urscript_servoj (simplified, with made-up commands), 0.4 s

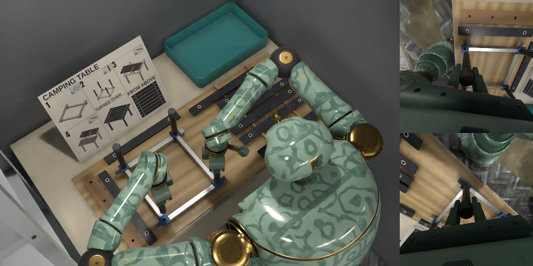R joints 112 4 -104 108 -105 87 -157, 345 44 174, 0 0 -100, -79 61 0, 25. L joints 119 65 -104 133 -113 106 111, 354 258 223, 0 0 -100, 98 -21 0, 25. Torso joints 326. Base. Camera -181 475 1557, 41 -29 -86, -62 -79 -3
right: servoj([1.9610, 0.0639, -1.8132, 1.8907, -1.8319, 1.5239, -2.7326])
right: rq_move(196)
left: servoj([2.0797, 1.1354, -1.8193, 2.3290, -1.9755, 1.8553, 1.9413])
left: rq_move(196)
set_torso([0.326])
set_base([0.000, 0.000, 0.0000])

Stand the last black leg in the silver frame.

right: servoj([1.9631, 0.0631, -1.8120, 1.8896, -1.8309, 1.5256, -2.7337])
right: rq_move(219)
left: servoj([2.0336, 1.1411, -1.7643, 2.3284, -1.9984, 1.8869, 2.7704])
left: rq_move(219)
set_torso([0.325])
set_base([0.000, 0.000, 0.0003])
